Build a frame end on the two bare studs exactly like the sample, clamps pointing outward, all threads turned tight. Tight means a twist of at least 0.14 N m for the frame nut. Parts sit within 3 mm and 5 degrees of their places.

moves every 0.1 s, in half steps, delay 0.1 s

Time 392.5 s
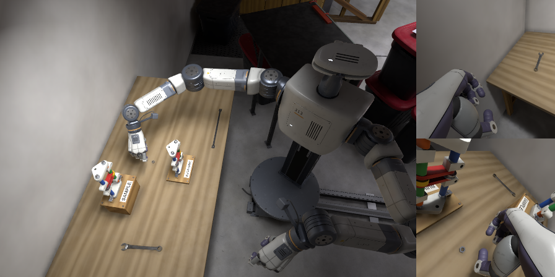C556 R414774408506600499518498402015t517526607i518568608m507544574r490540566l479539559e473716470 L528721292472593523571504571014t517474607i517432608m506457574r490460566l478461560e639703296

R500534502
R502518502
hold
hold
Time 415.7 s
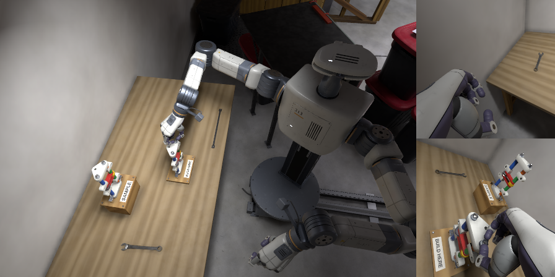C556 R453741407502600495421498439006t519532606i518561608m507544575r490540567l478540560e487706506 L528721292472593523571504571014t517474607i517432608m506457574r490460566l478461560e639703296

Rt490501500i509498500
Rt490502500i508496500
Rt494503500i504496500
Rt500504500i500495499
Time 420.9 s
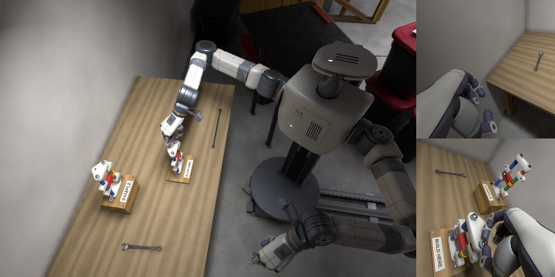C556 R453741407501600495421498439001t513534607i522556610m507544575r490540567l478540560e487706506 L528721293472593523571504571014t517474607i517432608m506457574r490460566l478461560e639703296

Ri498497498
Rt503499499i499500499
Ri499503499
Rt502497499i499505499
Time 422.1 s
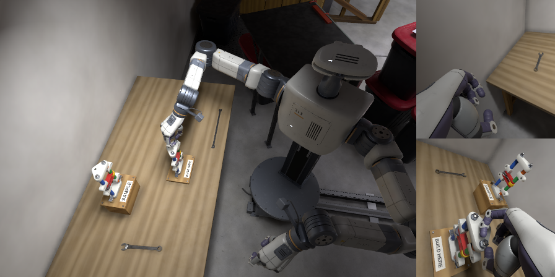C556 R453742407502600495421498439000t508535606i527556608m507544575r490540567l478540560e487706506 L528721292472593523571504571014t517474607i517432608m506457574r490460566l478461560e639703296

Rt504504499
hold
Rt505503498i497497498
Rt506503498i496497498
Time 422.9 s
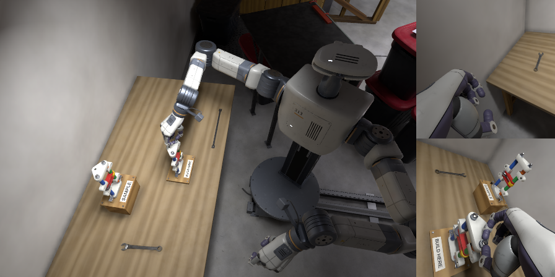C556 R453742407502600495421498439001t515534607i521557609m507544575r490540567l478540560e487706506 L528721293472593523571504571014t517474607i517432608m506457574r490460566l478461560e639703296

Rt504504498
Rt502499499i499501499
Rt502498499i499504499
Rt500497499i500505499
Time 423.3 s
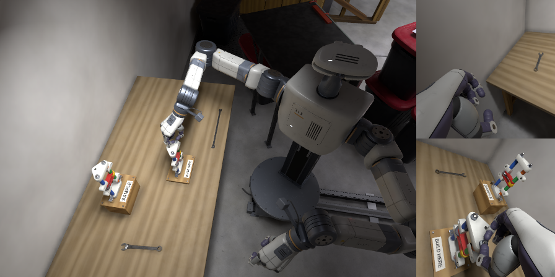C556 R453742407502600495421498439002t518534607i518557609m507544575r490540567l478540560e487706506 L528721293472593523571504571014t517474607i517432608m506457574r490460566l478461560e639703296

Rt497498500i503503500
Rt492500500i507500500
Rt490502500i510497500
Rt491503500i507496500
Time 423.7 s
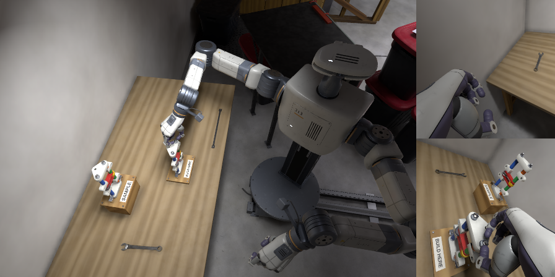C556 R453742407502600495421498439006t516532606i521561609m507544575r490540567l478540560e487706506 L528721292472593523571504571014t517474607i517432608m506457574r490460566l478461560e639703296

Rt496503500i503495500
Rt501505500i498494499
Rt504506500i496494499
Rt505504500
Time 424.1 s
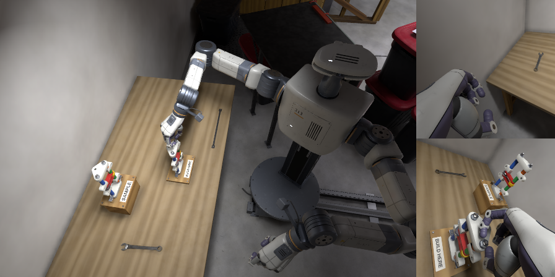C556 R453742407502600495421498439000t508535606i528556608m507544575r490540567l478540560e487706506 L528721292472593523571504571014t517474607i517432608m506457574r490460566l478461560e639703296

hold
Rt505503498i497497498
Rt505503498
Rt506503498i496497498
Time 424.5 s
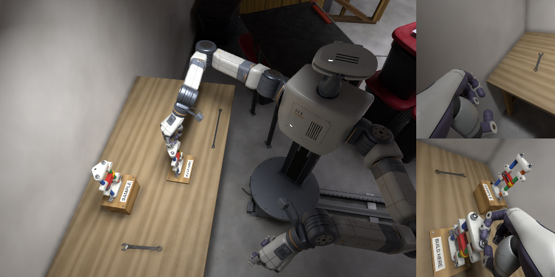C556 R453741407501600495421498439000t510535607i525555609m507544575r490540567l478540560e487706506 L528721293472593523571504571014t517474607i517432608m506457574r490460566l478461560e639703296

Rt506503498i496497498
Rt507503498i496497498
Ri497497498
Rt505504498
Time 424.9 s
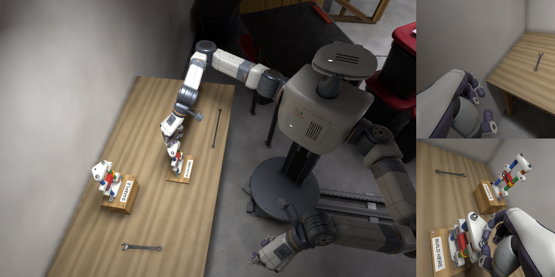C556 R453742407502600495421498439001t515534607i521557609m507544575r490540567l478540560e487706506 L528721293472593523571504571014t517474607i517432608m506457574r490460566l478461560e639703296

Rt502499500i498500499
Rt502498499i499503499
Rt501497499i499505499
Rt499498500i502504500
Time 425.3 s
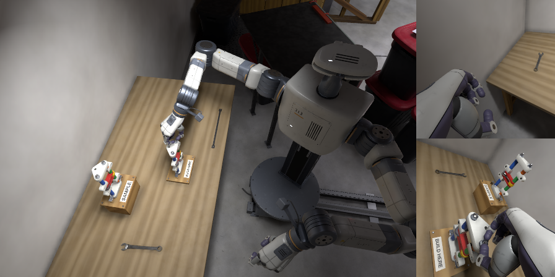C556 R453742407502600495421498439004t519533606i518559608m507544575r490540567l478540560e487706506 L528721292472593523571504571014t517474607i517432608m506457574r490460566l478461560e639703296

Rt494499500i506501500
Rt490501500i509498500
Rt489502500i508496500
Rt494503501i504496500
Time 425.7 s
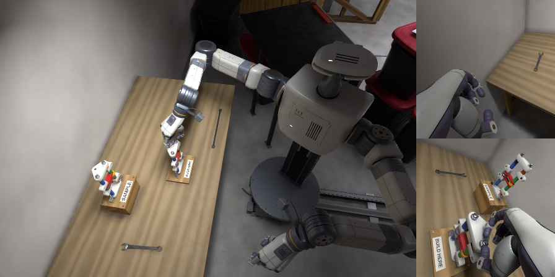C556 R453742407502600495421498439006t514531606i524561609m507544575r490540567l478540560e487706506 L528721292472593523571504571014t517474607i517432608m506457574r490460566l478461560e639703296

Rt500505500i500495499
Rt504506500i497494499
Rt504506499i496494499
Rt504504499
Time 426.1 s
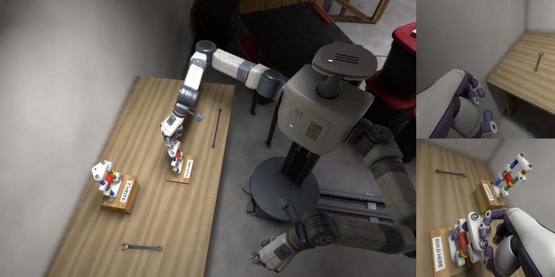C556 R453742407502600495421498439000t509536606i527555608m507544575r490540567l478540560e487706506 L528721293472593523571504571014t517474607i517432608m506457574r490460566l478461560e639703296

Rt505503498i497497498
Ri497497498
Rt506503498i496497498
Rt506503498i496497498
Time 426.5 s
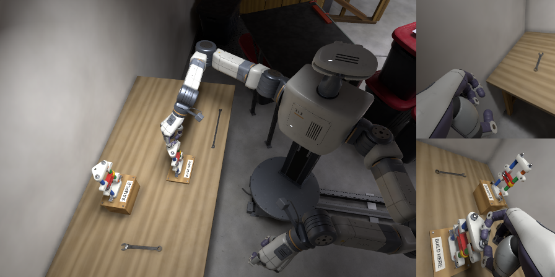C556 R453741407501600495421498439000t511535607i525556609m507544575r490540567l478540560e487706506 L528721293472593523571504571014t517474607i517432608m506457574r490460566l478461560e639703296

Rt506503498i496497498
Rt506504498
Rt505504498i498497498
hold
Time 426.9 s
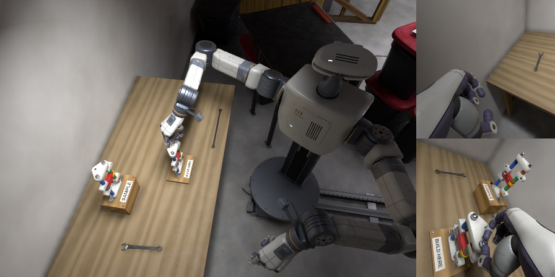C556 R453742407502600495421498439001t516534607i520557609m507544575r490540567l478540560e487706506 L528721293472593523571504571014t517474607i517432608m506457574r490460566l478461560e639703296

Rt502499499i499502499
Rt501498499i499505499
Rt500497500i500505500
Rt496498500i504503500
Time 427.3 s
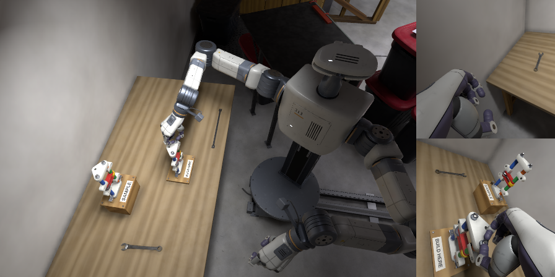C556 R453742407502600495421498439003t519533606i518559609m507544575r490540567l478540560e487706506 L528721292472593523571504571014t517474607i517432608m506457574r490460566l478461560e639703296

Rt491500500i508499500
Rt490502500i510496500
Rt492503500i506495500
Rt497504500i501495499
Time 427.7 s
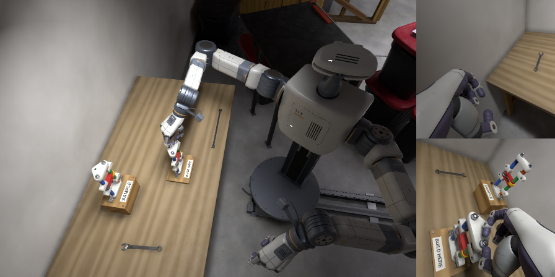C556 R453742407502600495421498439004t510533606i527559609m507544575r490540567l478540560e487706506 L528721292472593523571504571014t517474607i517432608m506457574r490460566l478461560e639703296

Rt502505500i497494499
Rt504506499i496494498
Rt504504499i497496499
Rt505503499
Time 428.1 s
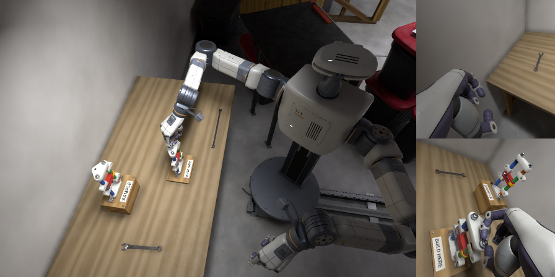C556 R453742407501600495421498439000t509536607i526555609m507544575r490540567l478540560e487706506 L528721293472593523571504571014t517474607i517432608m506457574r490460566l478461560e639703296

Ri497497498
Rt506503498i497497498
Rt506503498i496497498
Rt507503498i496497498
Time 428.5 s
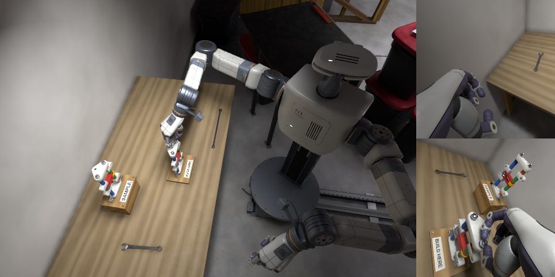C556 R453741407501600495421498439000t512535607i524556609m507544575r490540567l478540560e487706506 L528721293472593523571504571014t517474607i517432608m506457574r490460566l478461560e639703296

Rt506503498i496497498
Rt505504498i497497498
Rt504504498
Rt502499499i499501499
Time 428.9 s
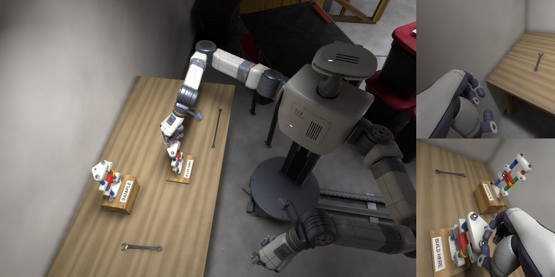C556 R453741407502600495421498439002t517534607i519557609m507544575r490540567l478540560e487706506 L528721293472593523571504571014t517474607i517432608m506457574r490460566l478461560e639703296

Rt502498499i499504499
Rt501497500
Rt498498500i502503500
R500500500t493500500i507500500
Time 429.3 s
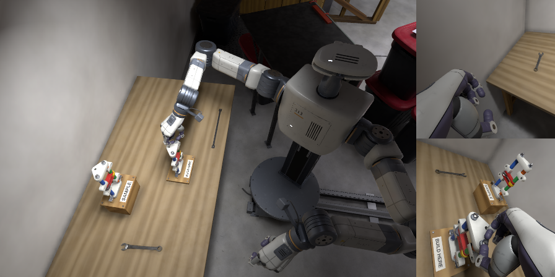C556 R453742407502600495421498439005t519532606i518560608m507544575r490540567l478540560e487706506 L528721292472593523571504571014t517474607i517432608m506457574r490460566l478461560e639703296

Rt490502500i510498500
Rt490502500i508497500
Rt495503500i503496500
Rt501505500i499494500
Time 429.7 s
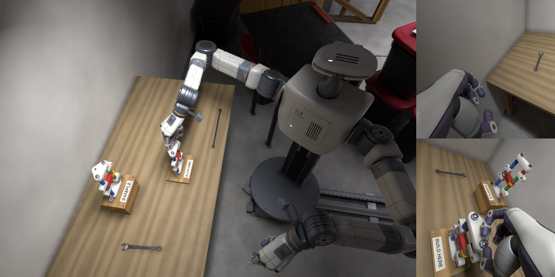C556 R453742407502600495421498439003t508533606i528559608m507544575r490540567l478540560e487706506 L528721292472593523571504571014t517474607i517432608m506457574r490460566l478461560e639703296

Rt504506500i496493499
Rt505505500
hold
Rt505503498i497497498
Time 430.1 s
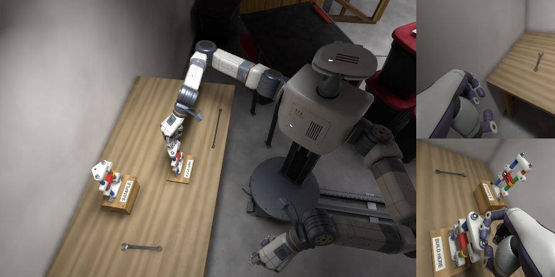C556 R453742407501600495421498439000t509536607i526555609m507544575r490540567l478540560e487706506 L528721293472593523571504571014t517474607i517432608m506457574r490460566l478461560e639703296

Rt505503498
Rt506502498i496498498
Rt506503498i496498498
Rt507503498i496497498
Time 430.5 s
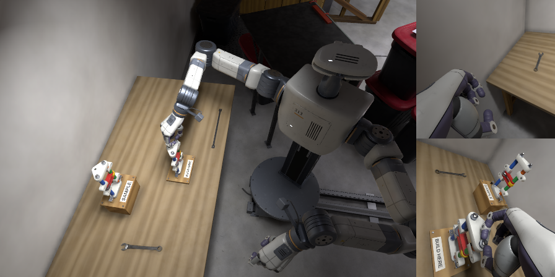C556 R453742407502600495421498439001t512534607i524556610m507544575r490540567l478540560e487706506 L528721293472593523571504571014t517474607i517432608m506457574r490460566l478461560e639703296

Ri497497498
Rt505504498i498497498
Rt502500500i498500499
Rt502499499i498503499
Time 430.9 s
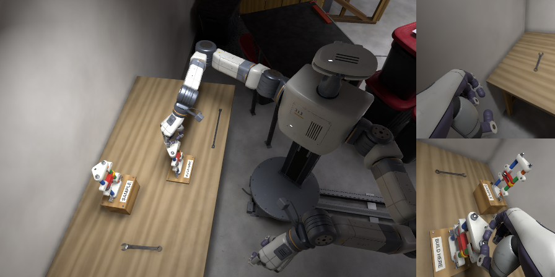C556 R453742407502600495421498439002t518534607i519557609m507544575r490540567l478540560e487706506 L528721293472593523571504571014t517474607i517432608m506457574r490460566l478461560e639703296

Rt502497499i499505499
Rt500497500i501504500
Rt495499500i505502500
Rt491501500i509498500
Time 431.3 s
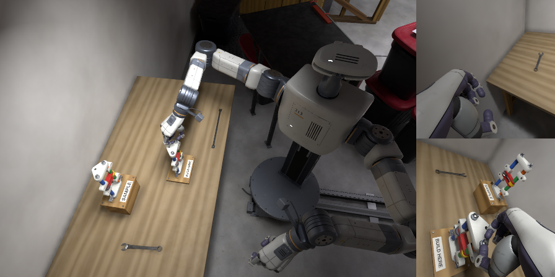C556 R453742407502600495421498439007t519531606i519562609m507544575r490540567l478540560e487706506 L528721292472593523571504571014t517474607i517432608m506457574r490460566l478461560e639703296

Rt489502500i509496500
Rt493503500i505496500
Rt498504500i500495499
Rt503506500i497494499
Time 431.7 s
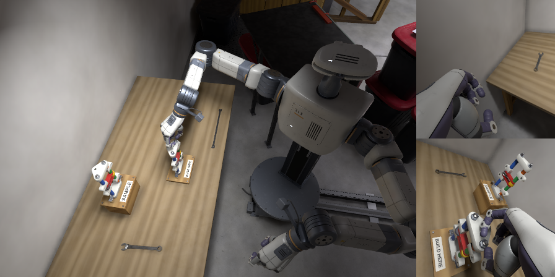C556 R453742407502600495421498439003t508533606i528558609m507544575r490540567l478540560e487706506 L528721292472593523571504571014t517474607i517432608m506457574r490460566l478461560e639703296

Rt504506499i496494498
Rt504504499i497496499
Rt504503499
R498502500t505503498i497497498
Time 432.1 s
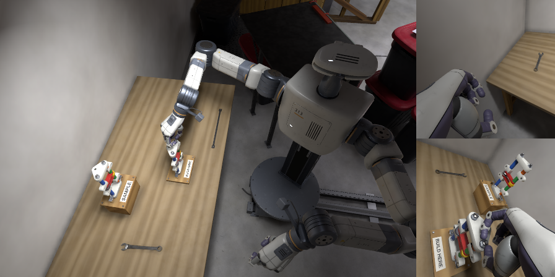C556 R454742407501600495421498439000t510536607i526555609m507544575r490540567l478540560e487706506 L528721292472593523571504571014t517474607i517432608m506457574r490460566l478461560e639703296

Rt505503498
Rt506503498i496498498
Rt506503498i496497498
Rt506504498i496497498
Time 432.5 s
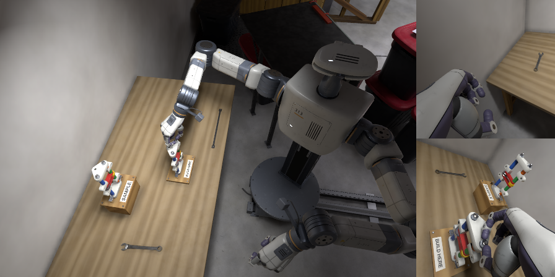C556 R453742407501600495421498439001t514534607i523557609m507544575r490540567l478540560e487706506 L528721293472593523571504571014t517474607i517432608m506457574r490460566l478461560e639703296

Rt505504498i497496498
hold
Rt502499499i499501499
Rt501498499i499504499
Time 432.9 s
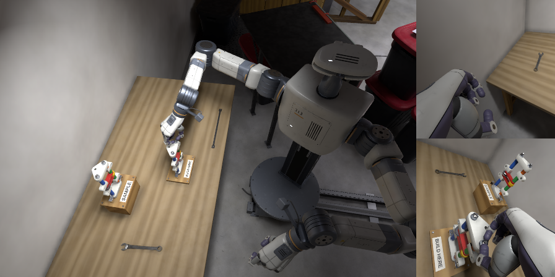C556 R453742407501600495421498439002t519534607i518557609m507544575r490540567l478540560e487706506 L528721293472593523571504571014t517474607i517432608m506457574r490460566l478461560e639703296

Ri500505499
Rt496498500i503503500
Rt492500500i507500500
Rt489501500i509497500
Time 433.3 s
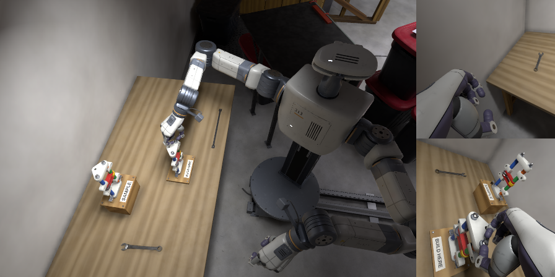C556 R453742407502600495421498439006t517532606i520561608m507544575r490540567l478540560e487706506 L528721292472593523571504571014t517474607i517432608m506457574r490460566l478461560e639703296

Rt492503500i507496500
Rt496503500i503495500
Rt502505500i499494500
Rt504506500i496494499
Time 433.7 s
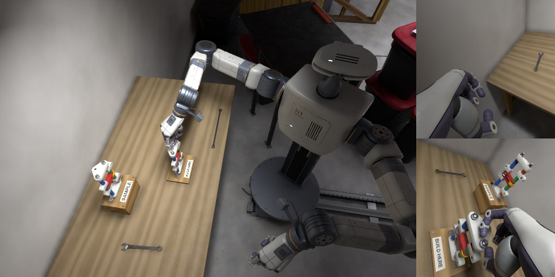C556 R453742407502600495421498439001t508534606i528557608m507544575r490540567l478540560e487706506 L528721292472593523571504571014t517474607i517432608m506457574r490460566l478461560e639703296

Rt504504500
Rt504504499
Rt504503498i497497498
Rt505503498
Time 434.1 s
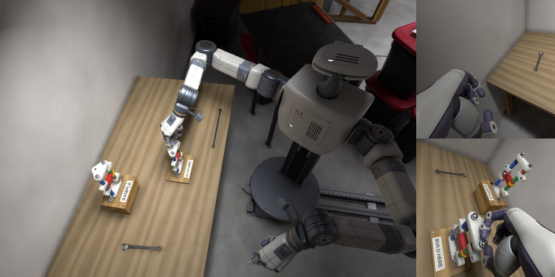C556 R453742407501600495421498439000t509536607i526555609m507544575r490540567l478540560e487706506 L528721293472593523571504571014t517474607i517432608m506457574r490460566l478461560e639703296

Rt506503498i497497498
Rt506503498i497497498
Rt506503498i497497498
Ri497497498
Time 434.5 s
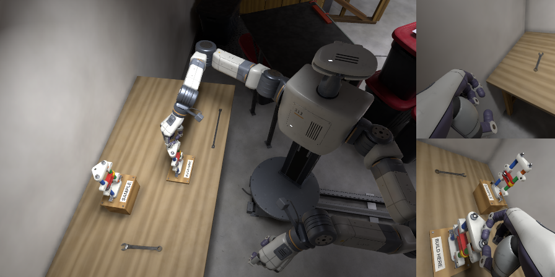C556 R453742407502600495421498439001t514534607i523556609m507544575r490540567l478540560e487706506 L528721293472593523571504571014t517474607i517432608m506457574r490460566l478461560e639703296

Rt504504498i497497498
Rt501500499i498501499
Rt501499499i500504499
Rt500497499i501505499
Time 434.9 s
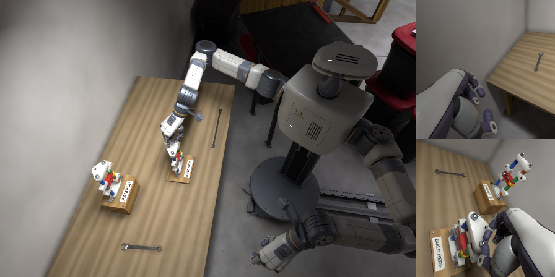C556 R453742407502600495421498439002t516534606i520558609m507544575r490540567l478540560e487706506 L528721292472593523571504571014t517474607i517432608m506457574r490460566l478461560e639703296

Rt498498500i502504500
Rt495499500i505500500
Rt492501501i507497500
Rt492502500i506496500
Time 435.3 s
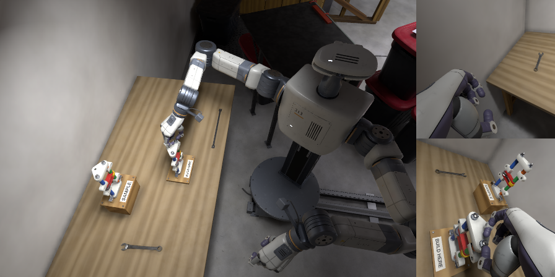C556 R453742407502600495421498439005t512532606i525560609m507544575r490540567l478540560e487706506 L528721292472593523571504571014t517474607i517432608m506457574r490460566l478461560e639703296

Rt496503500i503496500
Rt501504499i500495499
Rt504506500i497494499
Rt504506499i496494498
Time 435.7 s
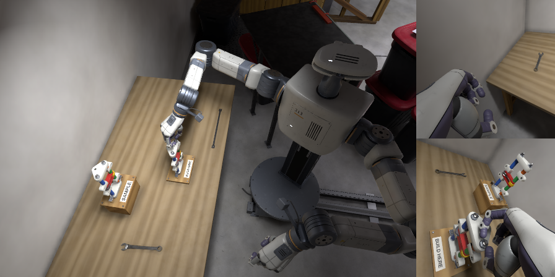C556 R453742407502600495421498439000t509535606i527554608m507544575r490540567l478540560e487706506 L528721293472593523571504571014t517474607i517432608m506457574r490460566l478461560e639703296

Rt504504499i497497499
hold
hold
R498502500
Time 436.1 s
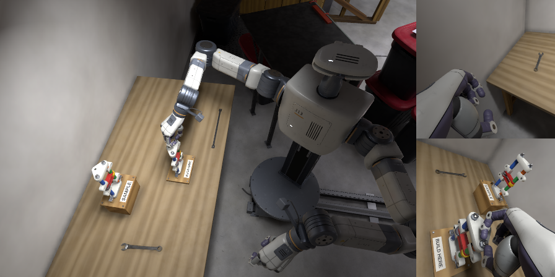C556 R454742407501600495421498439000t510535607i526555609m507544575r490540567l478540560e487706506 L528721292472593523571504571014t517474607i517432608m506457574r490460566l478461560e639703296

hold
Rt504504498i498497498
hold
hold
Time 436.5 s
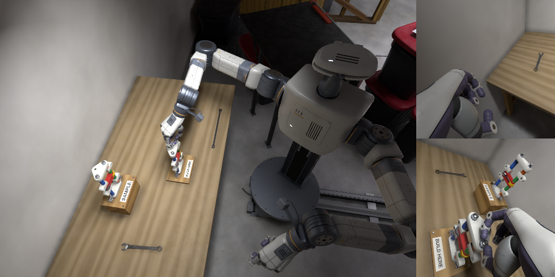C556 R453742407501600495421498439000t511535607i525555609m507544575r490540567l478540560e487706506 L528721293472593523571504571014t517474607i517432608m506457574r490460566l478461560e639703296

Rt503504498i498497498
Rt501503498i499498498
Rt499500499i501502499
Rt498499499i503504499
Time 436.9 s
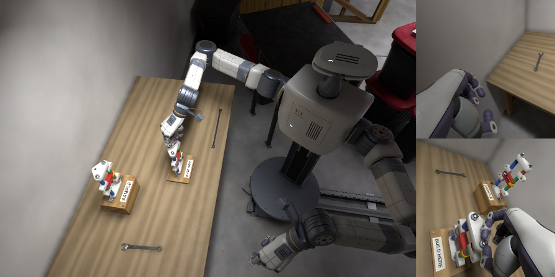C556 R453742407501600495421498439001t512534607i525556609m507544575r490540567l478540560e487706506 L528721293472593523571504571014t517474607i517432608m506457574r490460566l478461560e639703296

Rt499498500i501504500
Rt502498500i498504501
Rt505498500i494503500
Rt507498500i494502500
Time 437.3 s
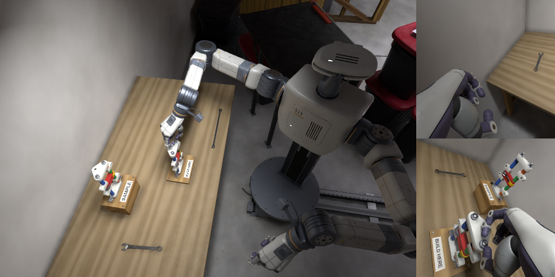C556 R453742407502600495421498439005t512532606i525561609m507544575r490540567l478540560e487706506 L528721292472593523571504571014t517474607i517432608m506457574r490460566l478461560e639703296

Rt499500500i501500500
Rt499500500i500501500r500500499l500499500
Rt502499500i498502499
Ri495502499m499499500l501499500
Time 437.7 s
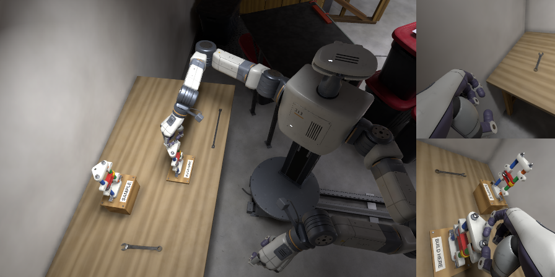C556 R453742407502600495421498439006t514532606i522562609m507544575r490540567l478540560e487706506 L528721292472593523571504571014t517474607i517432608m506457574r490460566l478461560e639703296

Rt503505500i497495499
Rt501505500i499495500
Ri500495500
Rt500498500i500495500
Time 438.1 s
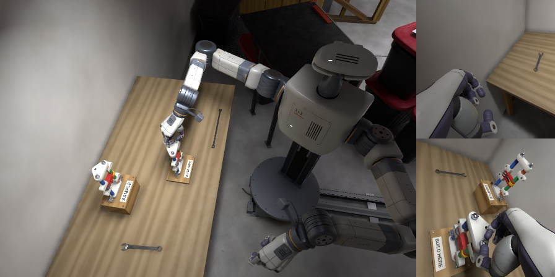C556 R454742407501600495421498439002t517533607i519559608m506543574r490540567l479539560e487706506 L528721293472593523571504571014t517474607i517432608m506457574r490460566l478461560e639703296

Ri500495500
Rt500500499i500499499
Rt500503498i500499498m500500498r500500497l500500498
Rm501500497
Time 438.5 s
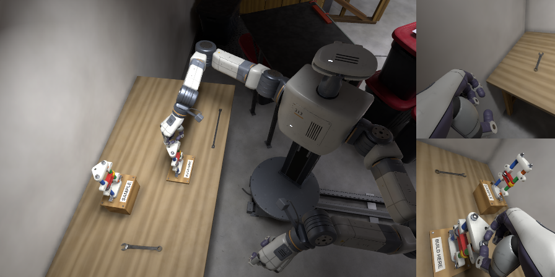C556 R453742407502600495421498439003t517532607i518557608m506543574r490540566l479539560e487706506 L528721292472593523571504571014t517474607i517432608m506457574r490460566l478461560e639703296

Ri500497499r500500497l500500497
Rt500502499m500500497r500500497
Rm500500497r500500497l500500498
Rm500500497l500501498
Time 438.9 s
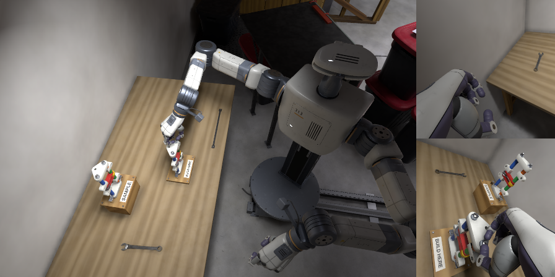C556 R453742407501600495421498439002t517533607i518557608m506543570r490540562l479539557e487706506 L528721293472593523571504571014t517474607i517432608m506457574r490460566l478461560e639703296

hold
Rm500501498r500501498l500501498
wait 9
Ri500500499m500500501r500500501l500500501
Rt500498500i500504500m500500502r500500502l500500502
Rt499498500i501505500m500500503r500500503
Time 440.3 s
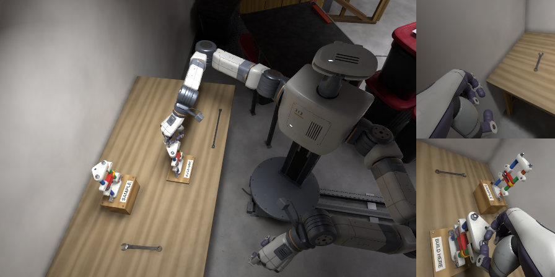C556 R453742407502600495421498439002t517533607i518558607m507544568r490541560l478541554e487706506 L528721293472593523571504571014t517474607i517432608m506457574r490460566l478461560e639703296

Rt496498500i504503500m500500503r500500503l500500502
Rt492500500i507500500m500500503l501499502
Rt491502500i509497500r500500502
Ri506496500m500500502l500500502
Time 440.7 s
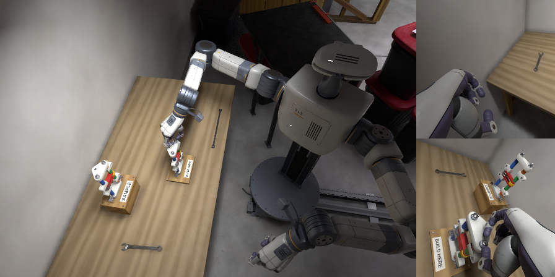C556 R453742407502600495421498439005t510532606i525560608m507544572r490541563l479540557e487706506 L528721292472593523571504571014t517474607i517432608m506457574r490460566l478461560e639703296

Rt498504500i502495500r500500502l500500501
Rt502505499i497494499l500500501
Rt504506499i496494499m500500501
hold
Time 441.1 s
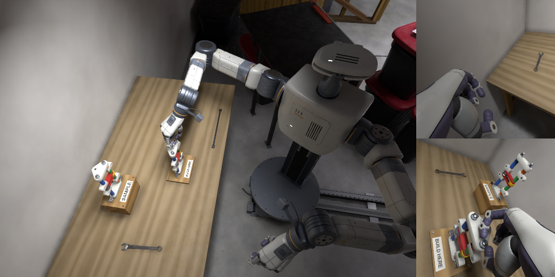C556 R453742407502600495421498439000t509536606i526555607m507544573r490541565l478540559e487706506 L528721292472593523571504571014t517474607i517432608m506457574r490460566l478461560e639703296

Rt504503499
Rt505502499i497498498m500501501l500500501
Rt506502499r500500501
Rt506502498i496498498
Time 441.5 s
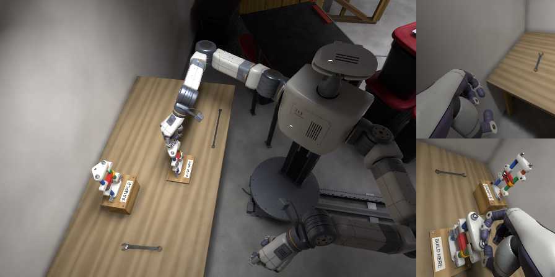C556 R453742407501600495421498439000t510535607i525555608m507544574r490541565l478540559e487706506 L528721293472593523571504571014t517474607i517432608m506457574r490460566l478461560e639703296

Rt506503498i496498498
Rt506503498i496497498
Rt505503498i497497498
Rt505503498
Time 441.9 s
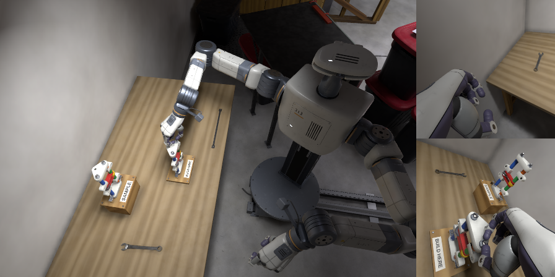C556 R453742407502600495421498439002t516534607i519557608m507545574r490541566l478540560e487706506 L528721293472593523571504571014t517474607i517432608m506457574r490460566l478461560e639703296

Rt502499500i499501500
Rt502498500i499504500
Rt501497500i499505500
Rt498498500i502504500
